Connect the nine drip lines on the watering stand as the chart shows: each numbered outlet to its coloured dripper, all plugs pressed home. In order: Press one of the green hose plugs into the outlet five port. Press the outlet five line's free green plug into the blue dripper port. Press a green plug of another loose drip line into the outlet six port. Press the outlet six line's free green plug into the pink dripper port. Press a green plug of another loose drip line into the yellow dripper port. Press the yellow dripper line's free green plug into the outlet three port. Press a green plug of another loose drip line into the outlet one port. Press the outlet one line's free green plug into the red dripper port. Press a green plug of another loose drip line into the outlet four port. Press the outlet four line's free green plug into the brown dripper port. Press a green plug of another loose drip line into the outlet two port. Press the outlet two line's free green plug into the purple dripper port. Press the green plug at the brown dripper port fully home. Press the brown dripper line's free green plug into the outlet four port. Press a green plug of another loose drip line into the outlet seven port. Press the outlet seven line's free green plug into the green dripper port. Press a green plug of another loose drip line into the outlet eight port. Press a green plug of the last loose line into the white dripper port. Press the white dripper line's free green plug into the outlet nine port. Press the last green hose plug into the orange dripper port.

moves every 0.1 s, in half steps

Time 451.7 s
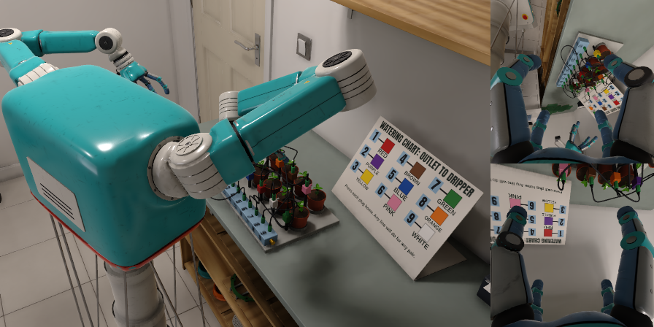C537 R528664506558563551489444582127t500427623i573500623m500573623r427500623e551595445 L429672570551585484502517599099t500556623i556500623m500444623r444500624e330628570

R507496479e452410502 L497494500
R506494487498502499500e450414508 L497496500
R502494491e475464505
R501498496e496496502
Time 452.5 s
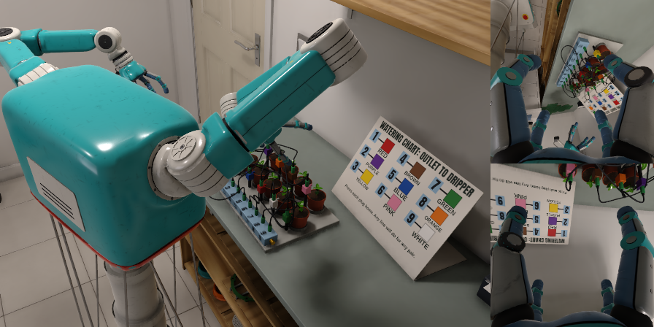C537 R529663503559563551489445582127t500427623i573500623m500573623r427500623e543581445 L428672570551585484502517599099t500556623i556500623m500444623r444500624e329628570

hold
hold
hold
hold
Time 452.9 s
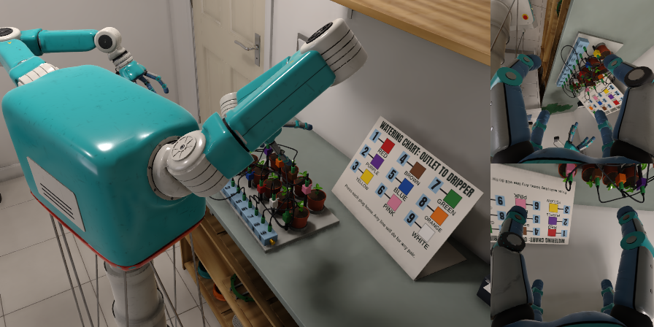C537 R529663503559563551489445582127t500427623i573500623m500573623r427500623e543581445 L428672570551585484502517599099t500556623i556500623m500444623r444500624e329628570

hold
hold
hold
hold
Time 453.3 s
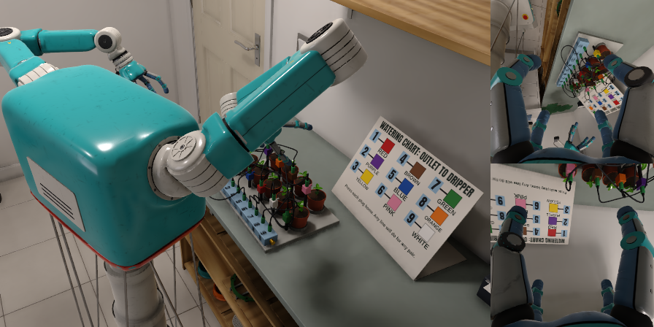C537 R529664503559563551489445582127t500427623i573500623m500573623r427500623e543581445 L428671570551585484502517599099t500556623i556500623m500444623r444500624e329628570

hold
hold
hold
hold
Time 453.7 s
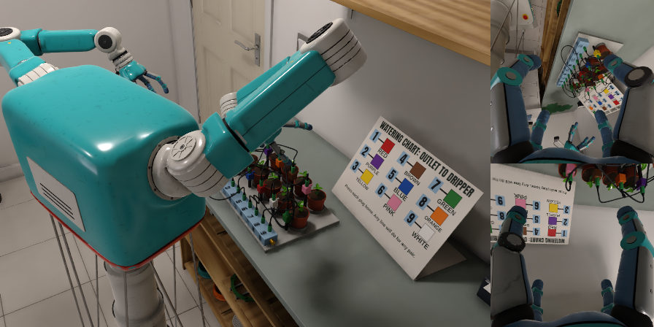C537 R529664503559563551489445582127t500427623i573500623m500573623r427500623e543581445 L428671570551585484502517599099t500556623i556500623m500444623r444500624e329628570

done
